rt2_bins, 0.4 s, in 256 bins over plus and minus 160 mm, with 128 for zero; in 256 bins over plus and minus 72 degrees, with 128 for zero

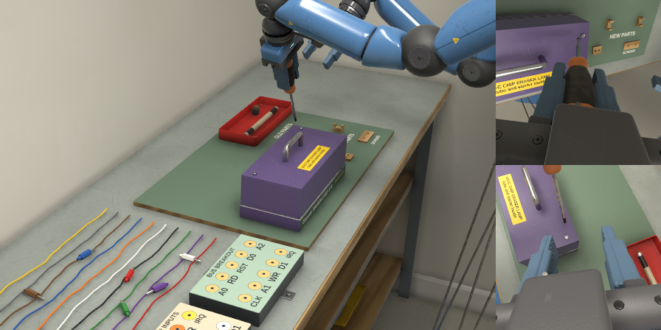R 462 -300 279, 62 45 -65, 70 -68 19, 50. L 549 -178 272, -22 -39 -90, -58 -69 44, 29. Base. Camera 788 1435 873, -9 -89 -45, -100 8 2

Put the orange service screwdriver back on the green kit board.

0 128 128 128 128 128 128 120 98 73 126 108 131 117 255 128 128 128
